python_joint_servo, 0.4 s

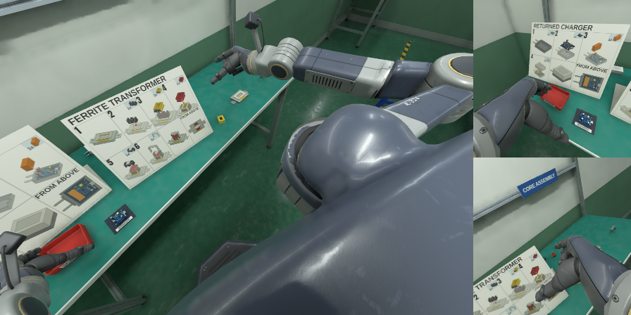R joints 96 97 -92 110 72 -21 96, 528 -358 319, 60 62 -51, 72 -69 0, 72, tips 15 -12 123, 16 105 124, 6 44 74, -10 40 66, -22 39 60. L joints 2 -5 -3 143 -15 -93 59, 384 232 172, 43 -30 -85, -58 -82 0, 96, tips 15 12 123, 21 -106 124, 4 -106 125, -13 -107 122, -28 -104 102. Torso joints 582. Base. Head -42 57. Camera 84 -47 630, 41 -36 -84, -67 -74 0
right.servo_j([1.667, 1.690, -1.614, 1.918, 1.260, -0.369, 1.674])
right.gripper.move(0.072)
right.move_thumb(0.015, -0.012, 0.123)
right.move_index(0.016, 0.105, 0.124)
right.move_middle(0.006, 0.044, 0.074)
right.move_ring(-0.010, 0.040, 0.066)
right.move_little(-0.022, 0.039, 0.060)
left.servo_j([0.043, -0.093, -0.052, 2.499, -0.268, -1.614, 1.027])
left.gripper.move(0.096)
left.move_thumb(0.015, 0.012, 0.123)
left.move_index(0.021, -0.106, 0.124)
left.move_middle(0.004, -0.106, 0.125)
left.move_ring(-0.013, -0.107, 0.122)
left.move_little(-0.028, -0.104, 0.102)
torso.move(0.582)
base.move(0.000, 0.000, 0.000)
head.move(-0.731, 0.993)

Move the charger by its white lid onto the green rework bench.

right.servo_j([1.667, 1.690, -1.616, 1.916, 1.263, -0.368, 1.671])
right.move_index(0.016, 0.106, 0.124)
right.move_middle(0.006, 0.043, 0.075)
right.move_little(-0.021, 0.039, 0.059)
left.servo_j([0.042, -0.092, -0.054, 2.498, -0.270, -1.616, 1.029])
base.move(-0.001, -0.035, 0.063)
